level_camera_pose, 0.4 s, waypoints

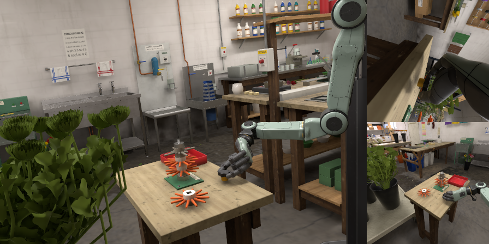R 114 469 1133, -85 41 -34, 36 -3 -93, 29, tips 19 23 149, 20 88 150, 8 54 76, -14 52 67. Camera 508, -3 21 98, 99 12 0
R528617533415541466536497407029t500500500i500500500m500500500r500500500

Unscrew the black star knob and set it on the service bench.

R529618533415541466536498407014t501520497i502482497
